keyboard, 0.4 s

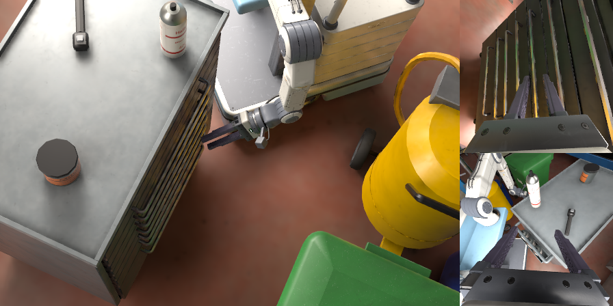R -194 1464 1191, 37 67 -64, -92 17 -35, 80. L 70 1918 710, -86 44 -26, -50 -84 22, 28. Camera 1999, 6 94 33, 100 -7 0

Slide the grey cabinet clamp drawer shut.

esc
